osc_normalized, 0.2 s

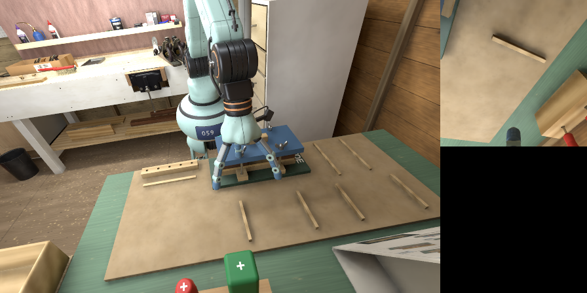R 550 56 157, 17 0 -99, 98 -3 17, 142, tips 0 -80 147, 71 41 146, -71 41 147. Base. Camera 918 -15 522, -79 4 -61, 14 98 -11

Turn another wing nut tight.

[-0.111, -0.018, -0.003, 0.000, 0.000, 0.000, -1.00, 0.000, 0.000, 0.000, 0.000, 0.000, 0.000, 0.000, 0.000, 0.000, 0.000, 0.000, 0.000]
